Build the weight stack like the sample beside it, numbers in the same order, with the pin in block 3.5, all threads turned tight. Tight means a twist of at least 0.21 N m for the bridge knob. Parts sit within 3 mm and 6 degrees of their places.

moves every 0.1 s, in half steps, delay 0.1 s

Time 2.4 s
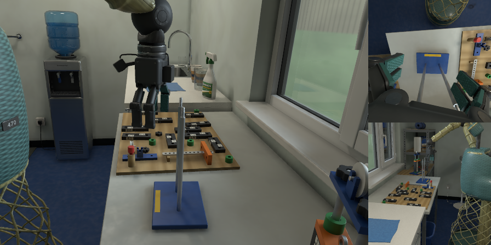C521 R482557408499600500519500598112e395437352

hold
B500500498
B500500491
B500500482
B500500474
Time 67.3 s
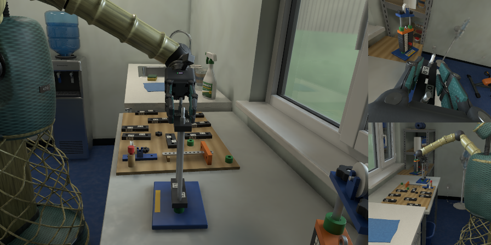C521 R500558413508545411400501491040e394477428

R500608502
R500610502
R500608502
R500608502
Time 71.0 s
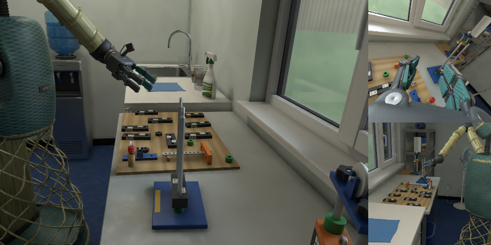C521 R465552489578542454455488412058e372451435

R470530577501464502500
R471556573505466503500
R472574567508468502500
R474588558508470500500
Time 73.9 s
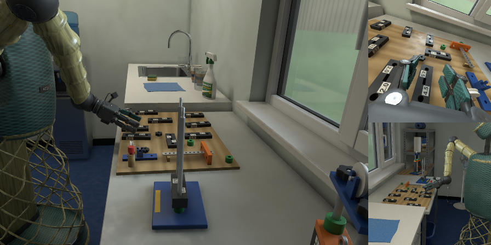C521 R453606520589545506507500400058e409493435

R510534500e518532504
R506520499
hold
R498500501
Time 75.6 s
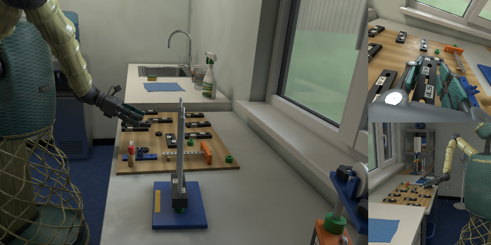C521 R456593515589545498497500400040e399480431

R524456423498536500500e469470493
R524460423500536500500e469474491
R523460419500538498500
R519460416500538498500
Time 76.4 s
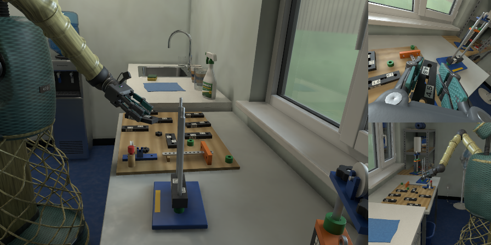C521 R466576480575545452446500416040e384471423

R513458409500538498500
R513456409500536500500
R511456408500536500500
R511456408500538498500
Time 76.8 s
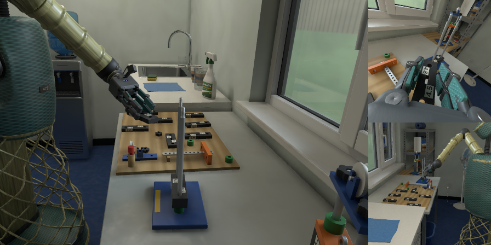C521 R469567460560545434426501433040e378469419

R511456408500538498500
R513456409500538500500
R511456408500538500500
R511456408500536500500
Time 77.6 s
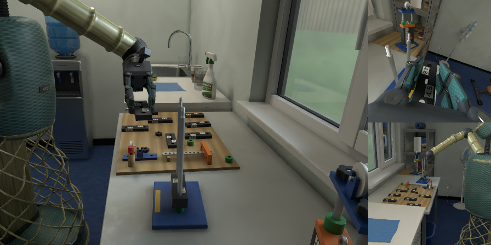C521 R474550421516547413402500482040e373468415

R504476456498518500500
R503486478
hold
hold
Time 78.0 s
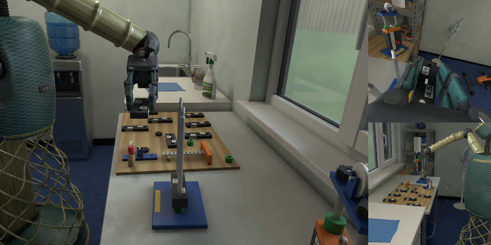C521 R475546413507546412400500493040e373469415

hold
hold
hold
hold
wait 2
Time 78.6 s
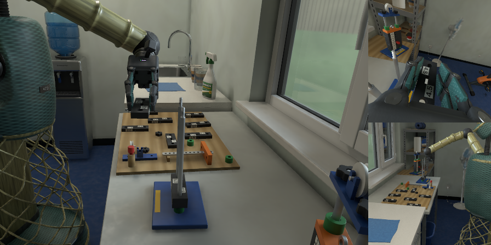C521 R475546413507546411400500492040e373469415

hold
hold
R499496504
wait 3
R514484501
R531470501498500501500
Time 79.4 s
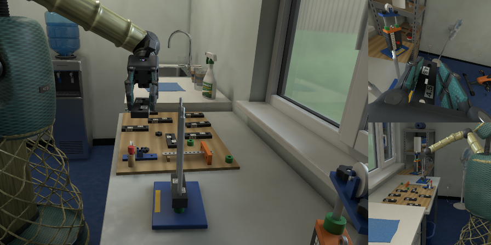C521 R475546413507546411400500492040e374468415

R549458501
R565454503498498500500
R575464503
R576482501
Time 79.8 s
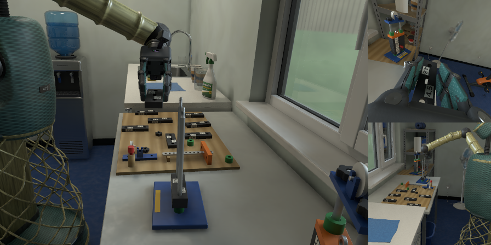C521 R487537413507545411400500492040e381468422

R564496500
R545506502
R522516503
R506526501
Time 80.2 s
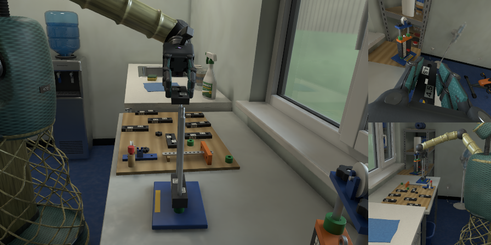C521 R499538413507545411400500492040e388472426

R500528502
R500524502
R500514502
hold
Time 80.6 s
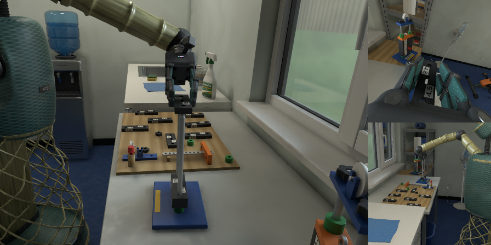C521 R500544413507545411400500492040e390474426

hold
hold
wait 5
R500498502
R499500504500498500500
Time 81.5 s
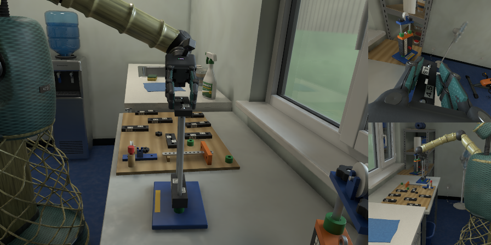C521 R500544413507545411400500492040e390474426

R499504504
R498508501
R500514502
R500520502
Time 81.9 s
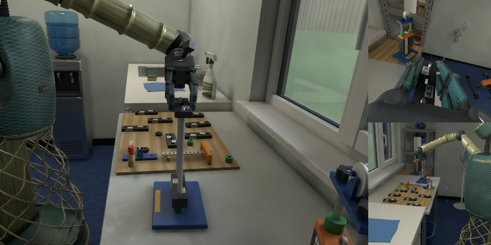C521 R500546413508545411400500491040e390475425

R500532502
R500548502
R500570502
R500590502
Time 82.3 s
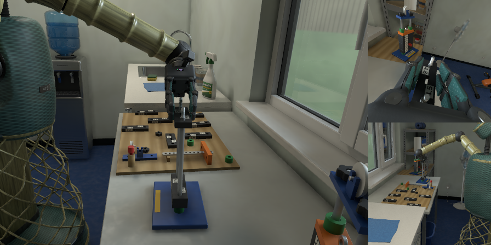C521 R500555413508545411400500491040e394480425

R500600502
R500604502
R500604502
R500600502
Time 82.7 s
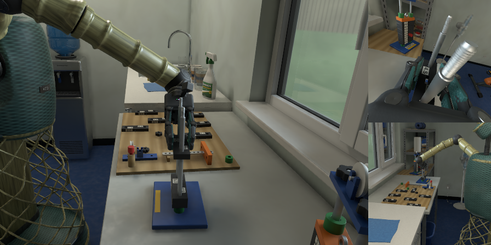C521 R500577413508545411400500491040e401491424

R500588502
R500572502
R500550502
R500534502
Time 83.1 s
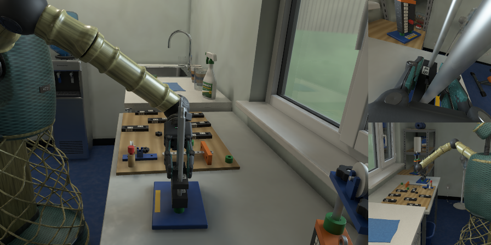C521 R500596413508545411400500491040e406500425

R500516502
hold
hold
R500498502500500500514
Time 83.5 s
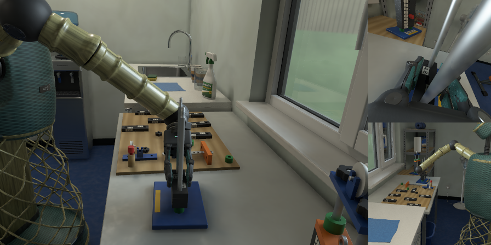C521 R500599413508545411400500491040e407501425

hold
hold
hold
R499498504
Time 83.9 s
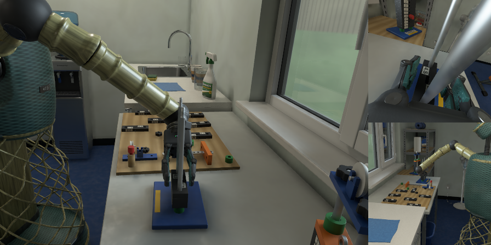C521 R500599413508545411400500491054e407501425

R497492522
R495484548
R495474577500498500500
R496472596500496500504
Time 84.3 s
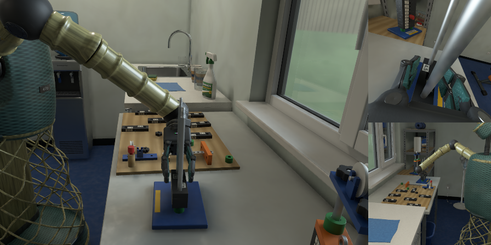C521 R499597420508545411400500491054e408499428

R501480601501486502500
R509490603503476503500
R512498599505468503500
R516502600505464503500
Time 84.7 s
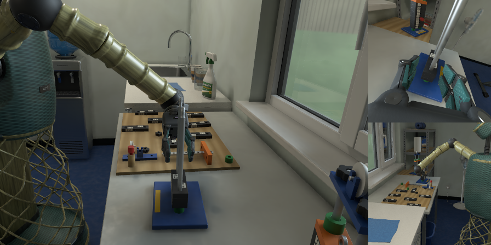C521 R500593442519547414403499477058e410494435

R516502598506462501500
R516504598506462501500
R516502598505462503500
R517502596503462503500
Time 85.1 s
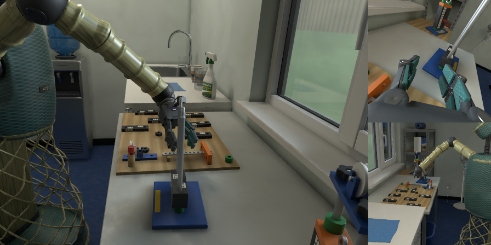C521 R503594463542550424413499451058e411491440

R516504598504460501500
R516504598504460501500
R514504598504462501500
R516504598502462500500
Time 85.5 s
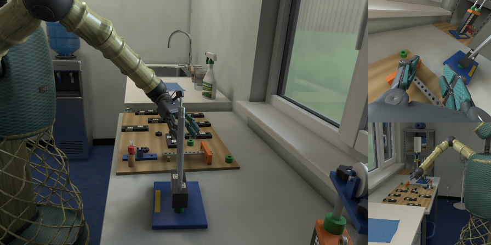C521 R506595485561553440430499428058e413490445

R516504598502460499500
R516502598502460499500e508496520
R515502596502460499500e509498523
R514502598500460498500
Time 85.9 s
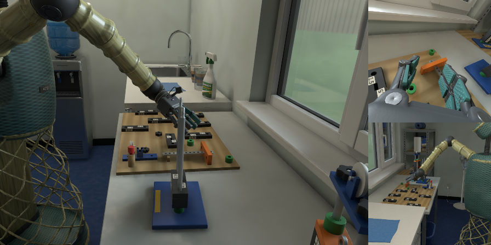C521 R509595506575553461453500412058e415489450

R516504598500460498500
R516504598501460496500
R516504598501462496500
R516502598501462496500e513512522
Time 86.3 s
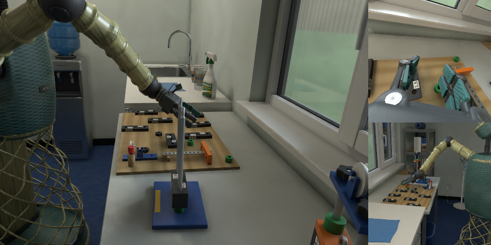C521 R512596527584552484481501402058e418492455

R516502598499460494500e513514522
R514504598499460494500e516520518
R513504595499462494500e517524516
R514502589499464494500e515524514
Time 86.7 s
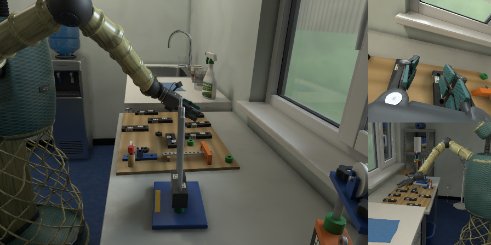C521 R515597549587549508509501400058e422495461

R510502572501470494500e514524511
R509500551501478496500e509518504
R505500524
R503500507500496498500
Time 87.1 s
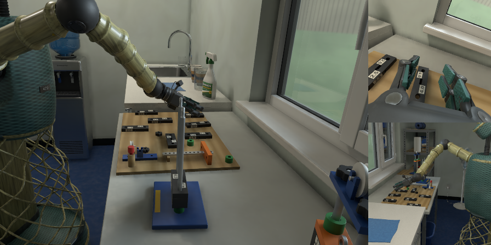C521 R517597563585546524528500404058e424498463

hold
hold
hold
hold
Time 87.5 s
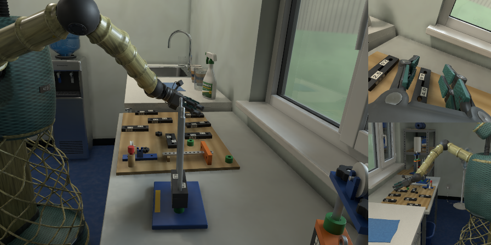C521 R517598563586545525528500404058e424499462

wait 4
R500500498
hold
hold
hold
R505522503
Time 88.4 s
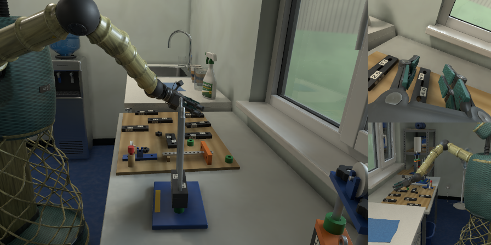C521 R517598563586545525528500404058e424499462

R511546507
R513556505
R513550505
R511542505e514534511
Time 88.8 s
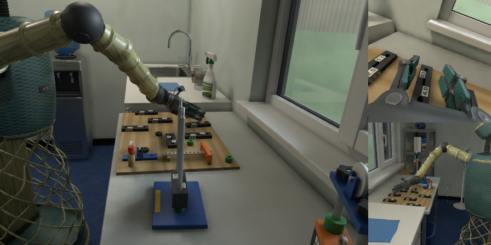C521 R520607563586545525528500404058e428508463

R509536504
R505520503
hold
hold
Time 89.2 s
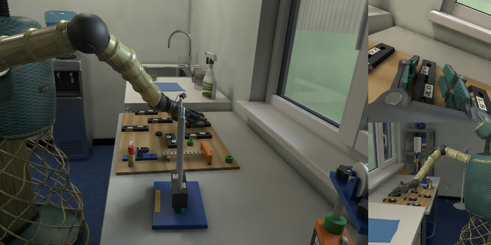C521 R521613564586545525528500404058e429512465

R500498500500500500470
R500500500
hold
hold
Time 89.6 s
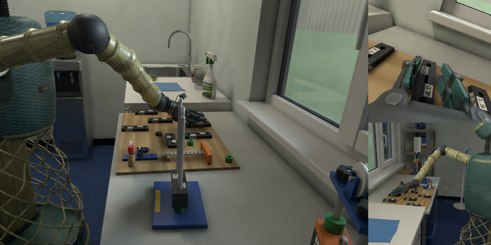C521 R521613564586545525528500404039e429512465

hold
hold
R500476500
R499448498500502500500
R494418488502506500500
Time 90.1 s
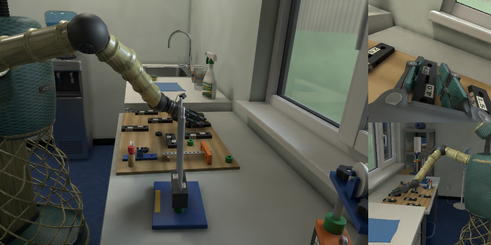C521 R522610564586545525528500404040e428509464

R485404474502510499500e469426485
R476418451507518497500e467436472
R469440429509526496500
R464456414509534496500
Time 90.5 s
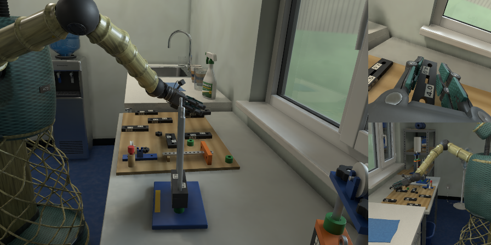C521 R518593556588544518518503402040e421496458

R462462405509538496500
R459462402509538498500e469472458
R459462400507538497500e466468461
R460462398504540499500e467468466
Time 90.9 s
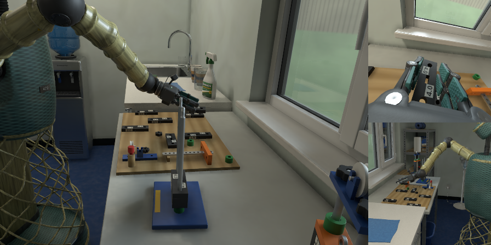C521 R510585536591541496491509401040e414490448

R460464398504540499500e467470466
R460464396502540500500e465470465
R458464396501540502500e464472467
R460466396499538504500e464470469
